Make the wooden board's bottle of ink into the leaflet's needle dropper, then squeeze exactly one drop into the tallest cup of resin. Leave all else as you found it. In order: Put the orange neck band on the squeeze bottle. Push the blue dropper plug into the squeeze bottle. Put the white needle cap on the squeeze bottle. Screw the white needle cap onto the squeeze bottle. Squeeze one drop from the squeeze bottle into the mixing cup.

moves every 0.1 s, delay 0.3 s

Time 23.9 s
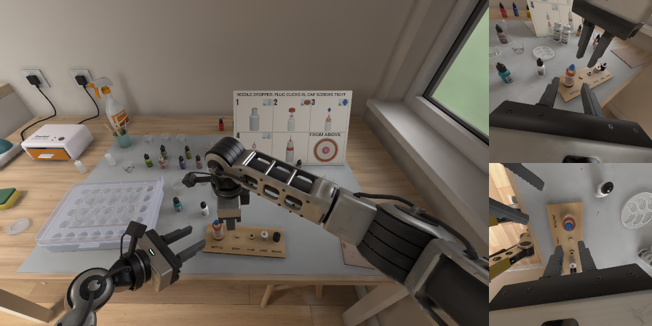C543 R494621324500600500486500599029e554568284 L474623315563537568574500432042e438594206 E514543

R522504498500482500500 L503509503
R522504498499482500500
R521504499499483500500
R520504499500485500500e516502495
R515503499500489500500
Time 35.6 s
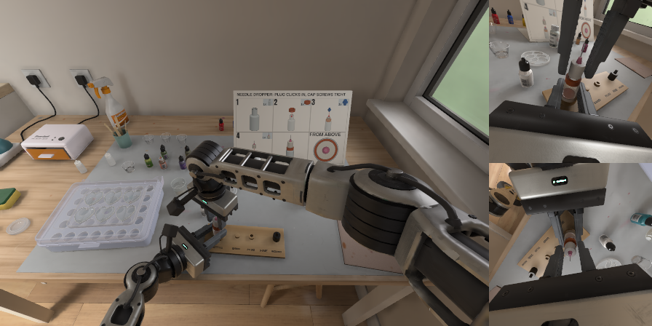C543 R483624325500600500414500551028e543555289 L485633327565526571574500433025e442601218 E514543

hold
hold
R500500500500500500497
hold
R500500500500500500497
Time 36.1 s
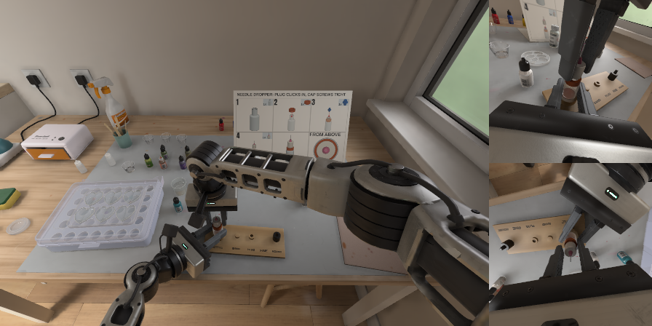C543 R483624325500600500400500497028e543554289 L485633327565526571574500433025e442601218 E514543

hold
R500500500500500500497
hold
R500500500500500500497
hold
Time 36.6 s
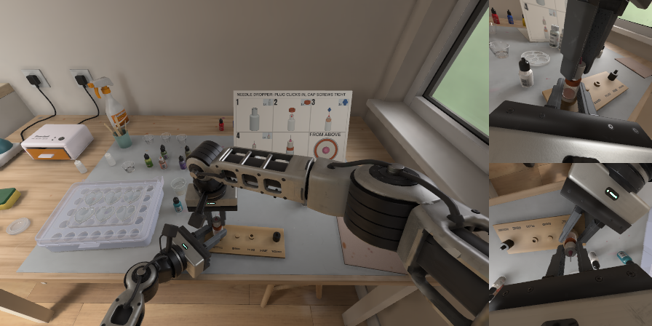C543 R483624325500600500400500497022e543554289 L485633327565526571574500433025e442601218 E514543

R500500500500512500500
R500500500500532500500
R500500500500546500500
R500501500500551500500e499507498
R500501500500552500500
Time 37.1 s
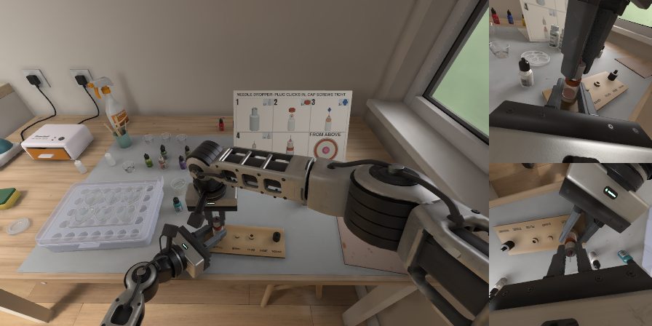C543 R483624325500600500400500504020e543554289 L485633327565526571574500432025e442601218 E514543

R500501500500551500500
R500501500500551500500
R499501500500551500500
R499501500500552501500
R500501501501552501500
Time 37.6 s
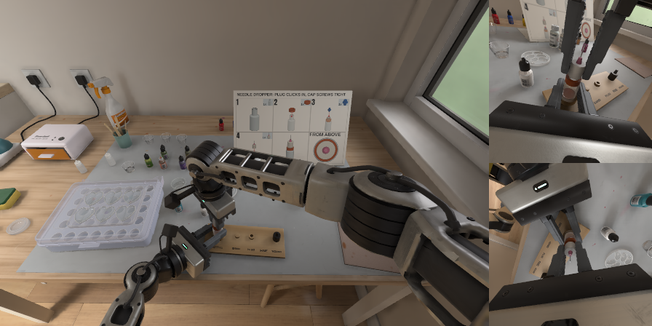C543 R483624325501600500451501587020e543557288 L484633327565526571574500432025e442601218 E514543

R500501501501551500500
R500501501500551500500e499508497
R500501501500551500500
R500501501501551500500
R500501501501551500500
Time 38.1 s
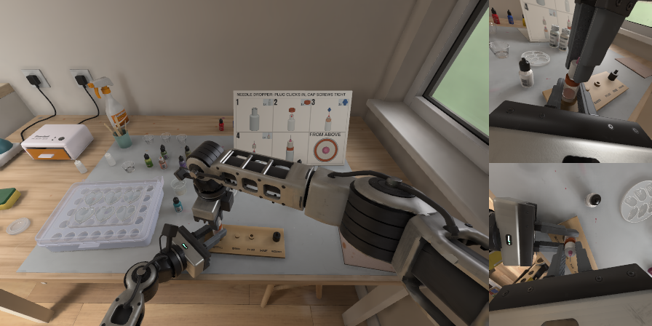C543 R483624325500600500544500590020e543559287 L484633327565526571574500433025e442601218 E514543

R500501501500552500500
R500501501500552500500
R500501501501551499500
R500501501501551500500
R500501501501551500500 L500500500
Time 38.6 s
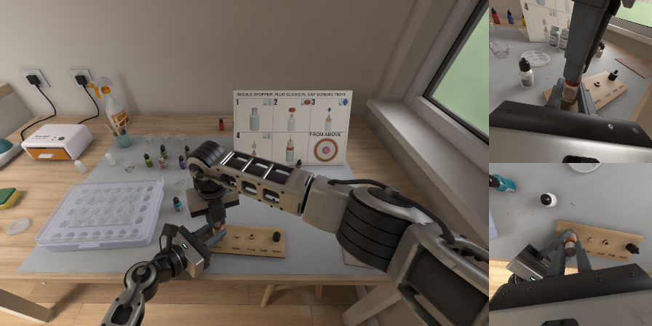C543 R483624325500600499597501524020e543562286 L484632327565526571574500433025e442601218 E514543

R500501501500551500500e497509495
R500501500500552500500
R500501500500552500500
R500501500500551500500
R500501500500539500500
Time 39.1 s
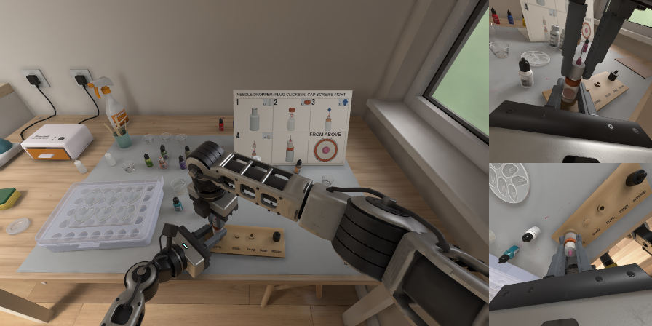C543 R483624325500600500568500427020e542566284 L485632327565526571574500433025e442601218 E514543

R500501500500519500500
hold
hold
R500501500500500500508 L500500500500500500490
L500500500500500500490
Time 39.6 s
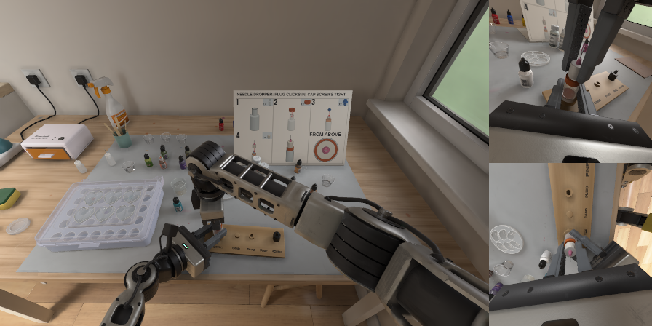C543 R483624325500600500510500400020e541568283 L485632327565526571574500432025e442601218 E514543

R500500500500496500500 L500500500500500500490
R500500500500478500500
R500500500500459500500
R500500500500451500500
R500499501500449500500
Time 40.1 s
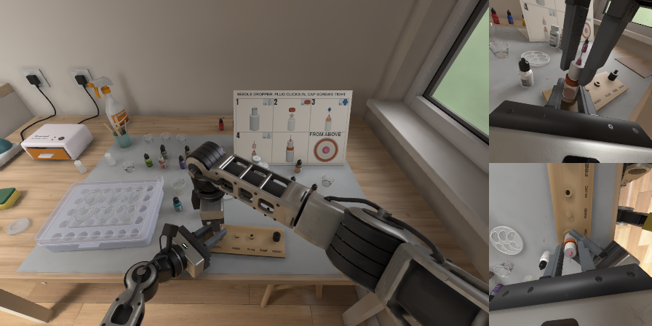C543 R483624325500600500515500401028e541567283 L485632327565526571574500432024e442601218 E514543

R500500500500449500500
R500500500500449501500
R500500500500449501500
R500499501500448500500e500497501
R500500500500448500500
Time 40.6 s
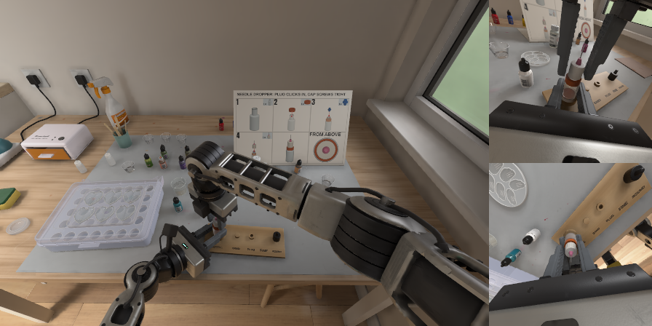C543 R482624325500600500588500453028e542563285 L485632327565526571574500432024e442601218 E514543

R500500499500449500500
R500500500500449500500
R500500500500449500500
R499500500500449500500
R500500500500449500500
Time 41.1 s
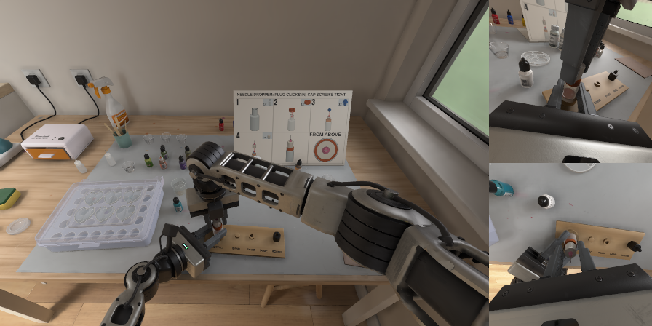C543 R483624325500600500593500537028e543562286 L485632327565526571574500432024e442601218 E514543

R500500500500449500500
R500500500500449500500
R500500500500449500500
R500500500499448500500
R500500500499448500500
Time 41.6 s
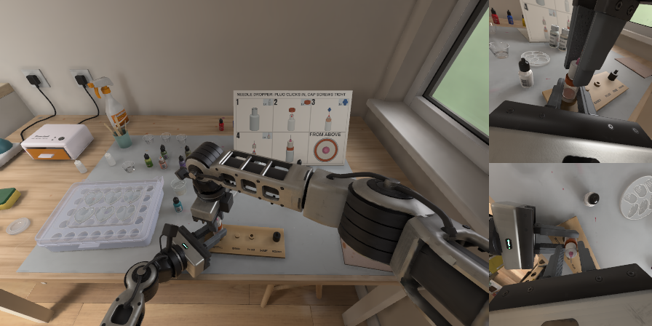C543 R483624325500600500513500599028e543558288 L485632327565526571574500432024e442601218 E514543

R500499500500449500500
R500500500500449500500
R501500501500449500500
R500500500500449500500
R500500500500452500500
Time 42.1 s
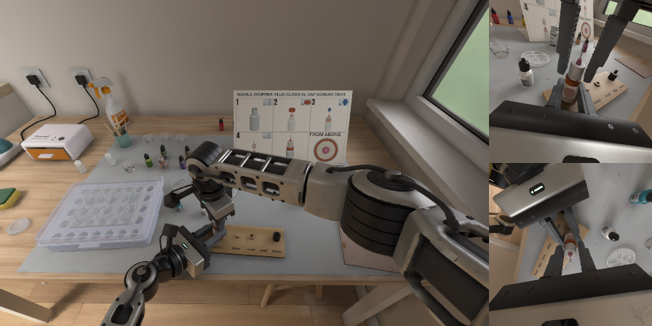C543 R482624325500600500425500566028e543555289 L485632327565526571574500432024e442601218 E514543

R500500500500470500500e499502500
hold
R500500500499499500500
R500500500500500500472
hold
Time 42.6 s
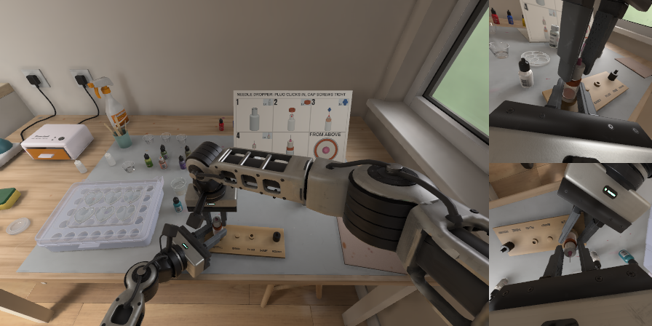C543 R482624325500600500400500498028e543554289 L485632327565526571574500432024e442601218 E514543

hold
hold
R500500500500504500500
R500500500500522500500
R500500500500541500500
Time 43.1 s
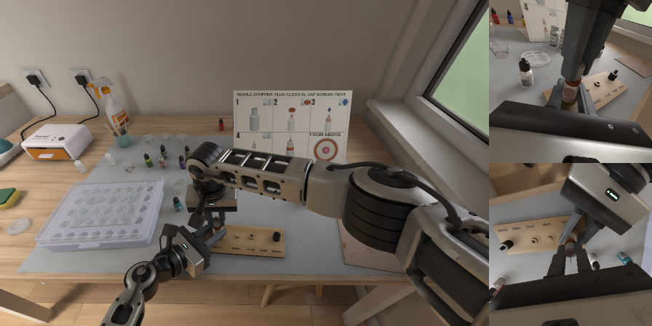C543 R482624325500600500400500497019e543554289 L485632327565526571574500432024e442601218 E514543

R500501500500549500500
R500501500500551500500
R500501500500551500500
R500501500500551500500
R500501500500551500500
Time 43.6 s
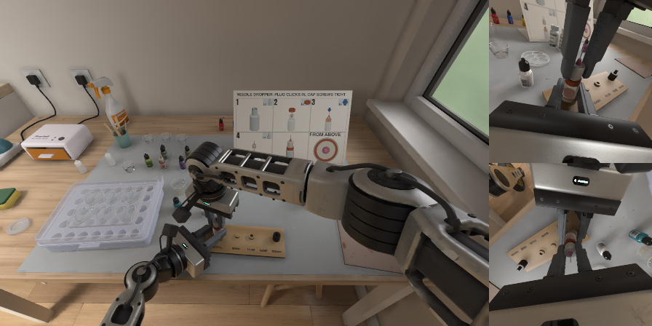C543 R483624325500600500416500555019e543555288 L485632327565526571574500432024e442601218 E514543

R500501500500552501500
R500501500500552501500
R500501500500551500500e499508497
R500501500500551500500
R500501500500551500500
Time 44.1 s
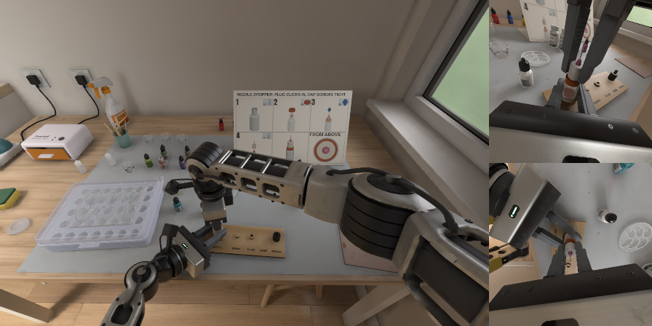C543 R483624325500600500488500599019e543557288 L485633327565526571574500432024e442601218 E514543

R500501500500551500500
R500501500500551500500
R500501500500552500500
R500501500500552500500
R500501500500551501500
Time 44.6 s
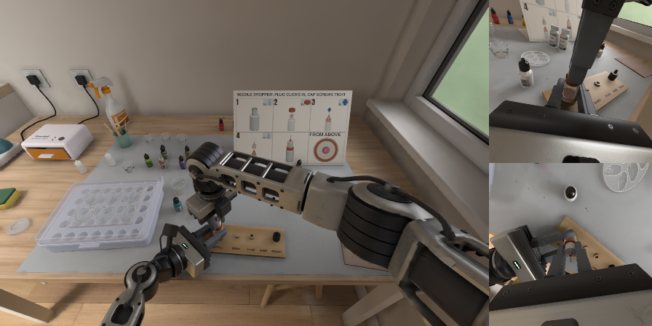C543 R483624325500600500575500566019e543560287 L485633327565526571574500432024e442601218 E514543

R500501500500551500500
R500501500500551500500e497510495
R500501500500551500500
R500501500500551500500
R500501501500551500500
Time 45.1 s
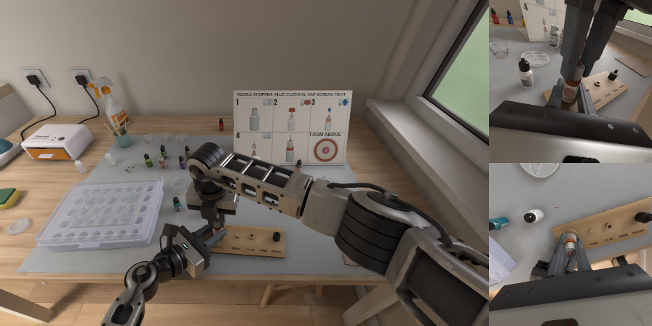C543 R483625325500600500594500467019e542564285 L485633327565526571574500432024e442601218 E514543

R500501501500552500500
R500501500501549500500
R500501500501531500500
R500501501500512500500
hold
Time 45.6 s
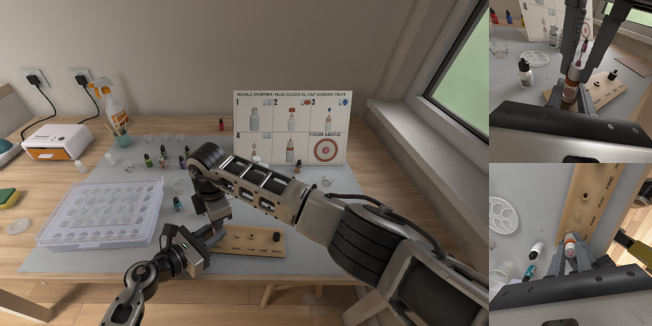C543 R483625325500600500528500404019e541568283 L485632327566526570573500432025e442601219 E514543

hold
R500501501500501500525 L500500500500499500509
hold
hold
hold
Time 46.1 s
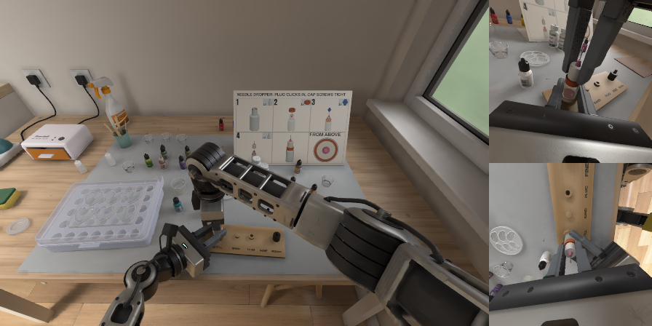C543 R483625325500600500510500400019e541568282 L485632327566526571573500432024e442601218 E514543

R499498500 L500500500500500500509
R500489500
R501478499
R506470497
R513467495501499500500
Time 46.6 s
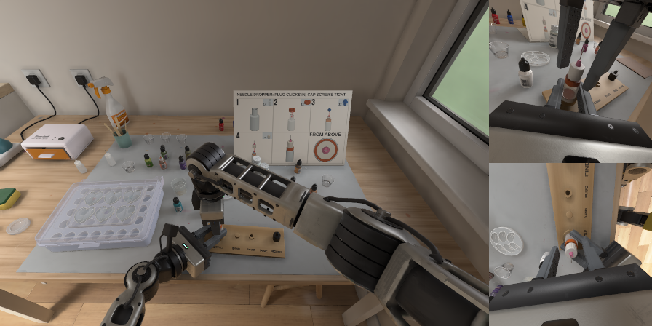C543 R483624325500600500509500400044e541567283 L485632327565526571574500433025e443601218 E514543

R527477490505494500500
R539490485508489499500
R546500482510487499500
R546503481511486499500e557514484 L500499500
R542504483511485499500 L500493500
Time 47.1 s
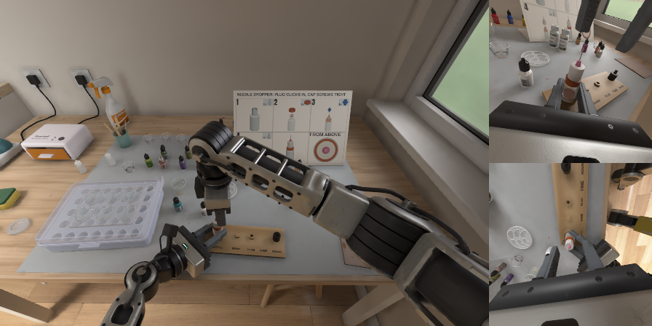C543 R489611323500600504513504401044e551566285 L485632327565526571574500432025e443601218 E514543

R536504486511485499500 L499486500
R522503492511486498500 L499481502
R509501497511486498500 L498478504
R503500500511486499500 L496471508e501502504
R503499501511486499500 L493464513
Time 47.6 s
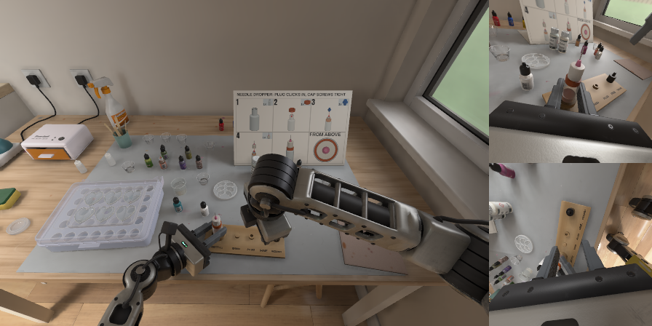C543 R512611314498597525538524411044e580571277 L484629327565526571574500433025e442601218 E514543

R503499501511486499500 L491462519
R502499501511485499500 L487465526500499501500
R502500500511485499500 L482477535497495503500
R502500500511486500500 L477490541493491504500
R502499500511487500500 L476500543492491505500
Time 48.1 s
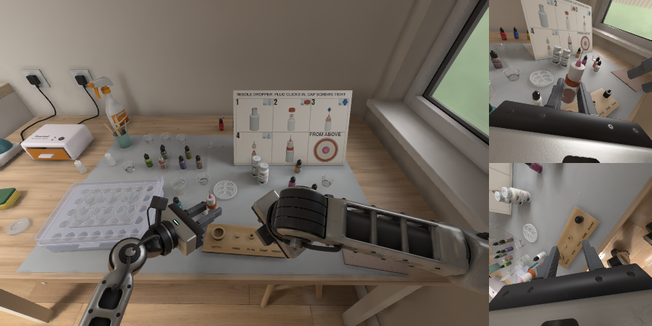C543 R515611313491590543560540431044e589570273 L481613333565526571574500433025e441602222 E514543

R502499500510488499500 L476505544492491505500e506504543
R502499500508491499500 L475507544493491505500e506501543
R501499500506494500500 L476507543493491505500
R500500499503496500500 L476506540493492505500
R500500500 L479506536494493505500
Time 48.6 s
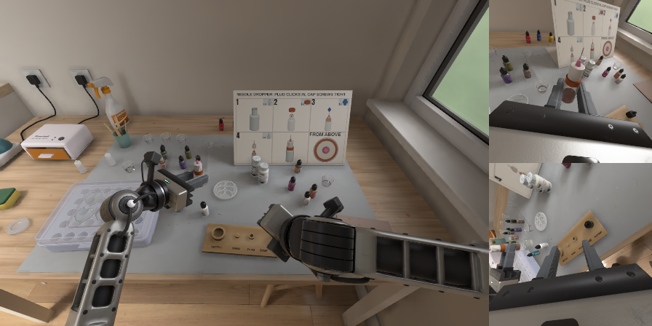C543 R516610313478579558576551460044e599569266 L469608357552540576583498444025e442606249 E514543

L484504528496494504500
L490503519495494499500
L495502509490486484500
L498501503484476467500e536498507
L500501500481472460500
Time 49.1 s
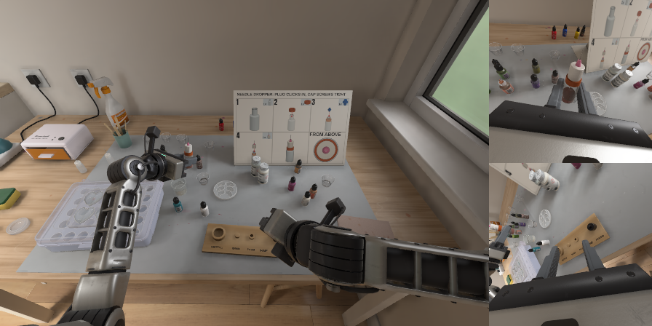C543 R516610313475576560578552466044e600568265 L458611376538552577590499456025e442603266 E514543

L501502499480471459500
L501502500479471458500e519497504
L501501500480471458500e504499501
L499501500480471459500e501500500
L500501500480471458500e500500500
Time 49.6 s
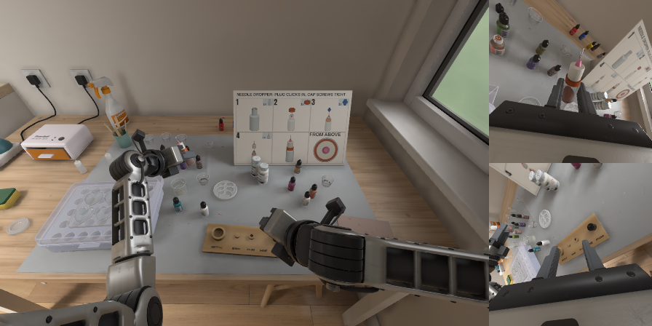C543 R516610313475576560578552466044e600568266 L457612377537552577582442501025e458602269 E514543

L500501500480471458500e501500500
L500501500480471458500e500500500
L500501500480471458500e500500500
L500501500480471458500e501499500
L500501500480471458500e499500500
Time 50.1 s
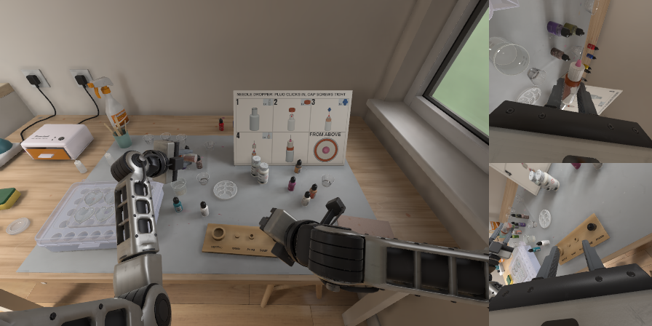C543 R516610313475576560578552466044e600568266 L457612378536553577503417556025e459602269 E514543

L500501500481473461500e499500500
L500501500488484476500
L500500500496494491500
hold
hold
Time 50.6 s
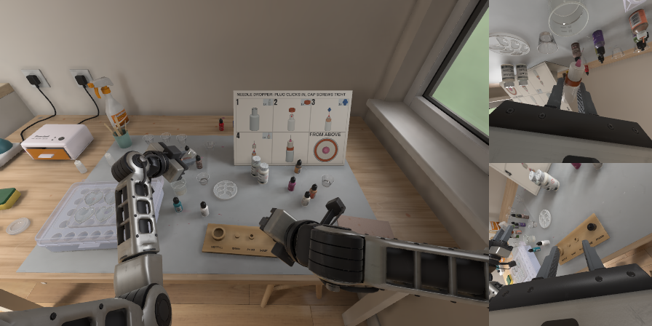C543 R516610313475576560578552466044e600568266 L457613378536553577423471556025e459602269 E514543

L500505500
L500509499
L500507499
L500503500
hold
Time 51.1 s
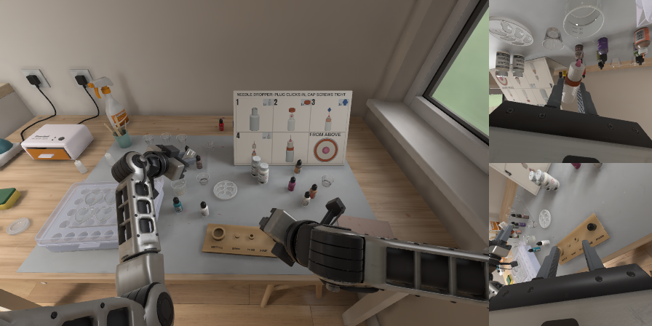C543 R516610313475576560578552466044e600568265 L457615378536553577418480553025e460602269 E514543

hold
hold
hold
hold
hold
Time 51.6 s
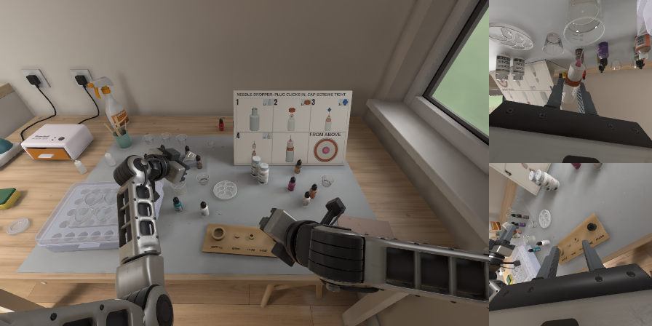C543 R516610313475576560578552466044e600568265 L457616377536553577418479553025e460602269 E514543

hold
L500500500500500500507
hold
hold
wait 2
L500500500500500500509
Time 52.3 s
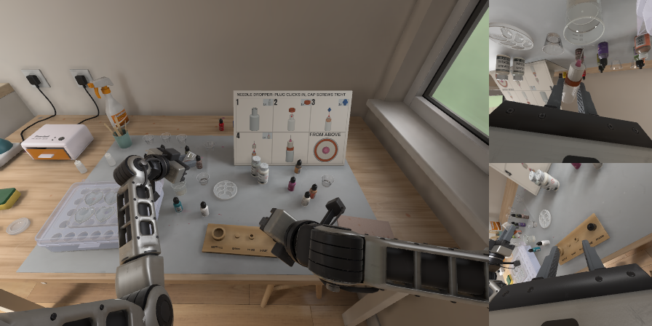C543 R516610313475576560578552466044e600568265 L457616377536553577418479553025e460602269 E514543

L500500500501502503500
L500499500508512518500
L500499500516523533500
L499498500520528540500
L500499500520529541500
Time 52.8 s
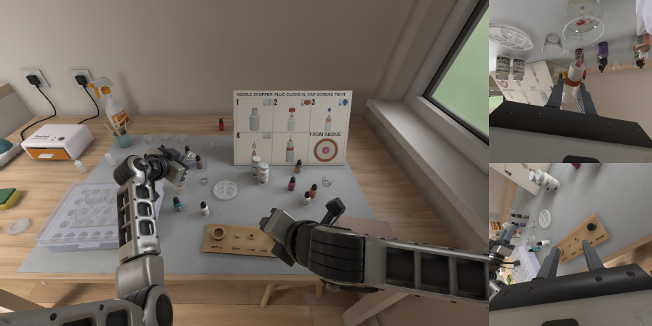C543 R516610313475576560578552466044e600568265 L457616378536553576421474555025e457602268 E514543

L500499500520529542500
L500499500520529542500
L500498500520529541500
L500499499519529541500
L500498499519529541500
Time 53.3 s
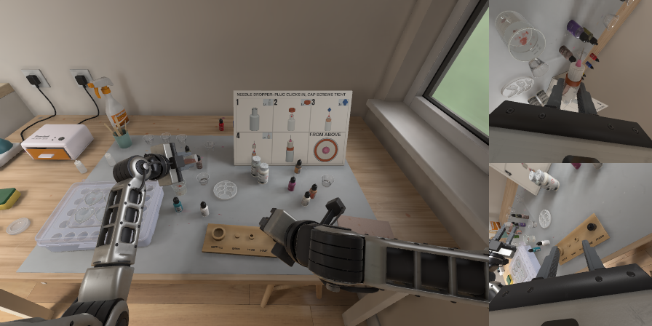C543 R516610313475576560578552466044e600568265 L457615378536553577489421560025e440604265 E514543

L500498500520529542500e457482506
L500499500520529542500
L500499500520529541500
L500499500519529541500
L501499498518527538500
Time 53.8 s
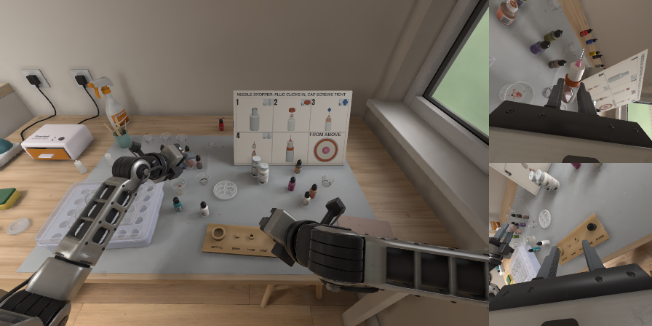C543 R516610313475576560578552466044e600568266 L457614377536553577574434511025e417597267 E514543

L505496490513519523500
L511495480508510506500
L518493468506507497500
L523491460506508495500
L525490455507509495500
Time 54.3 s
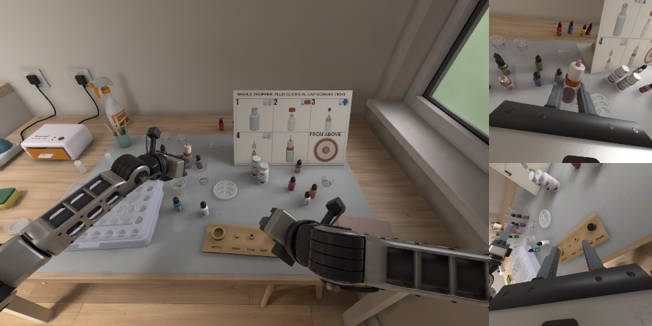C543 R516610313475576560578552466044e600568265 L458613374539551577589500455025e401586268 E514543

L527490453508509494500e499507463
L527490453508509494500e506511459
L526492454508509495500e508509459
L524500458507508495500e507505464
L521511463506507496500e505501472
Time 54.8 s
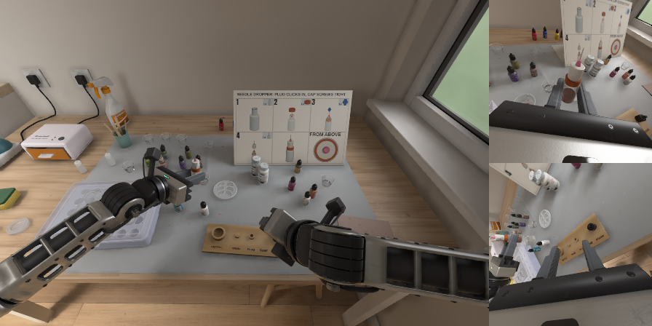C543 R516610313475576560578552466044e600568266 L470609354553539576582499443025e399588254 E514543

L515523471e504501480
L511532479e507503485
L508534485e507504492
L506532488e504502498
L504526493e501501503
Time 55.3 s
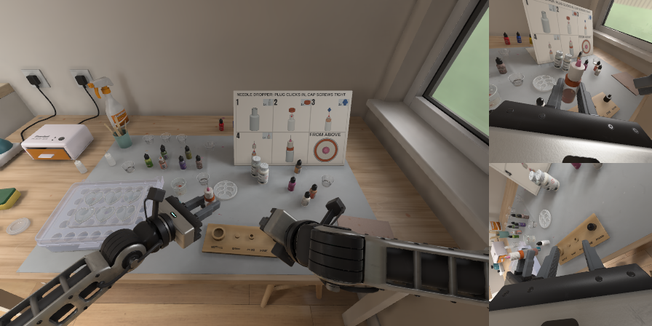C543 R516610313475576560578552466044e600568266 L482612332565526572574500433025e402591236 E514543

L502519497e500501506
L500511500e499500504
Le499500502
hold
hold
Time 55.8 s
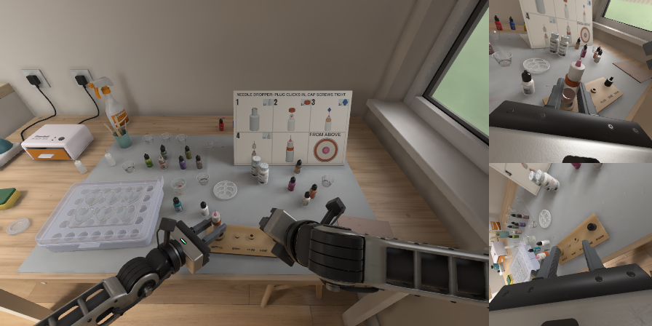C543 R516610313475576560578552466044e600568265 L485628327565526572574500433025e404592235 E514543

L500501500
L501503500
L501506500
L500508500
L500508500
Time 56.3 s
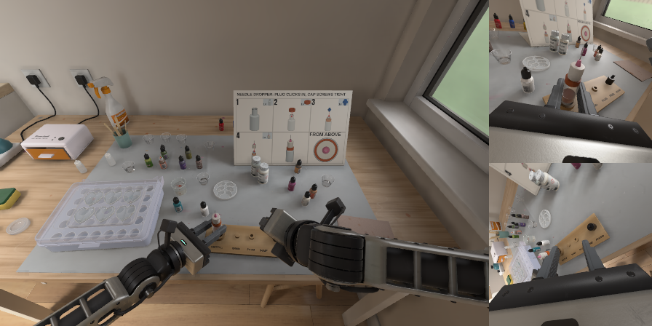C543 R516610313475576560578552466044e600568266 L485628327565526572574500433025e404592236 E514543

L500507500
L500505500
hold
hold
L500500500500500500523
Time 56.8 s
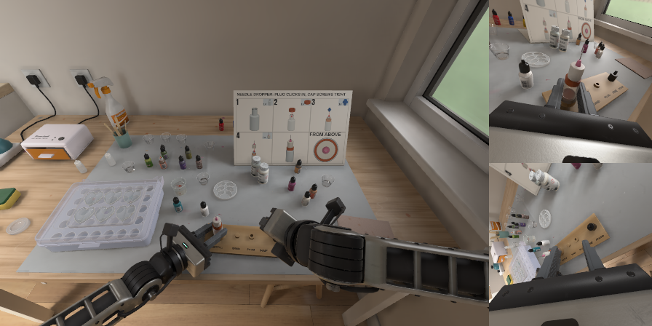C543 R516610313475576560578552466044e600568266 L485632327565526572574500433025e405593236 E514543

hold
hold
hold
L499500499
L494498493
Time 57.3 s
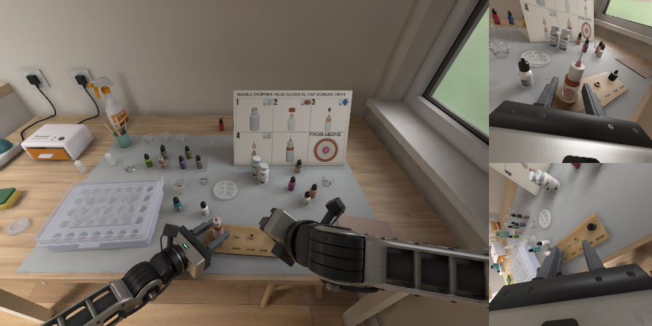C543 R516610313475576560578552466044e600568266 L485632327565526572574500433048e405593237 E514543

L488495487
L485493483e483484490
L484492482499500501500e482483489
L486492485496500504500e490487482
L489491488492500507500e501493476
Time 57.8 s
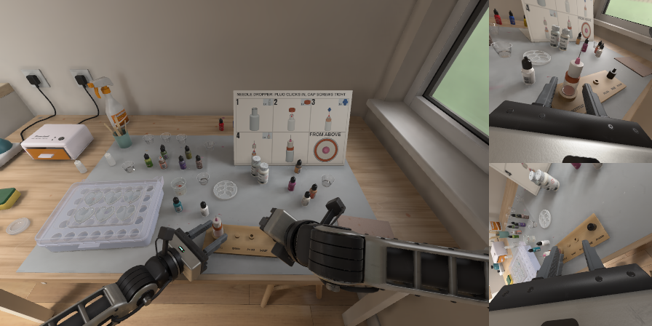C543 R516610313475576560578552466044e600568266 L481631323565526572574500433048e401589233 E514543

L490489489489500510500e507497474
L489489488488500511500e509499476
L489488487487500511500
L488487488487500511500
L489488489488500511500
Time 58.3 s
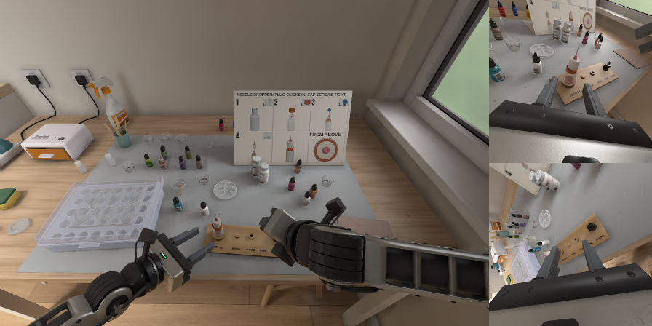C543 R516610313475576560578552466044e600568266 L474626316561543567574500433048e400584221 E514543

L490490489490500510500
L493492492492500507500
L495494494494500505500
hold
hold
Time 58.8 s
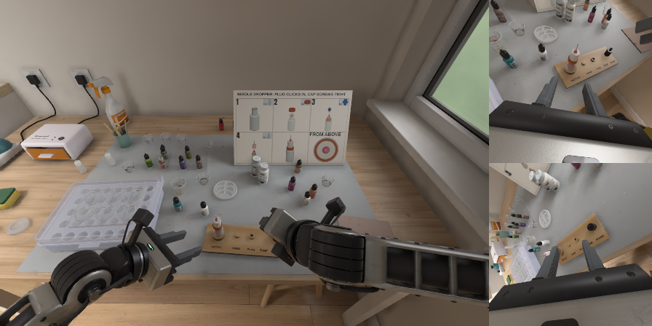C543 R516610313475576560578552466044e600568266 L469620310551565556574500433048e401584219 E514543

hold
hold
hold
hold
hold
